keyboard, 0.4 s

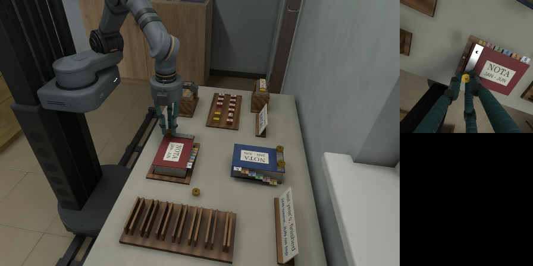R -98 575 743, 0 100 0, 82 0 -58, 23. Base. Camera 655, 1 62 78, 100 -2 0

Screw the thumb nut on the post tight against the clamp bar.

> a1 e46 x10
